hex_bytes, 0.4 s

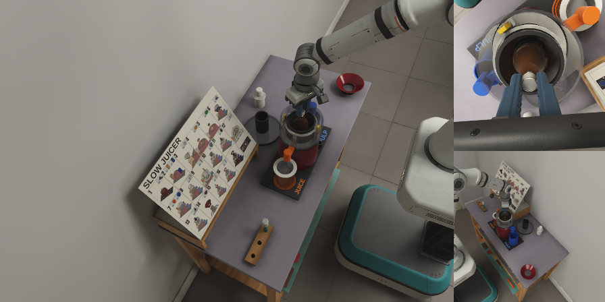R 145 883 696, 0 100 0, -86 0 -52, 16. Camera 1177, -10 84 53, 99 12 0

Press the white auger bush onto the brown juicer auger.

8048048B8800800800FFF
